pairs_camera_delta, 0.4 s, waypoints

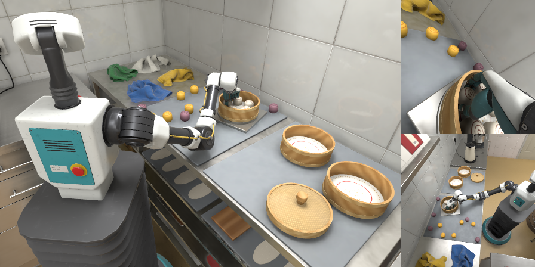R 141 -155 1409, 1 76 65, 26 -63 74, 36, tips 15 21 124, 24 72 125, 6 71 125, -10 42 58, -22 41 53. Base. Camera 759, 1 -82 -58

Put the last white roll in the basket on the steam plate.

position x=+0 y=+2 z=+1 grip=+16 thumb thumb_x=+0 thumb_y=-9 thumb_z=+0 index index_x=+0 index_y=+10 index_z=+1 middle middle_x=+0 middle_y=+11 middle_z=+0 ring ring_x=+0 ring_y=+0 ring_z=+2 little little_x=+1 little_y=-1 little_z=+1 | base forward=+0 left=+0 turn_left=+0.0
